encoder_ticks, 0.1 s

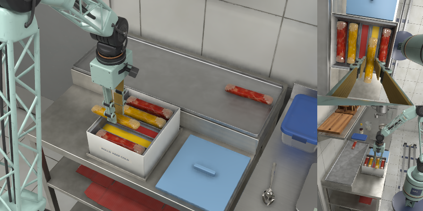R joints 85 10 129 2 41 -87, 79 -503 170, 2 0 -100, 0 100 0, 33. Torso joints 15. Base. Camera -560 349 1209, 35 -63 -69, -88 -48 0
3017,2167,3512,2069,2510,1061,33,15,0,0,2048

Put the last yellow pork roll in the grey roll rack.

3051,2162,3518,2044,2511,1046,32,15,0,0,2048
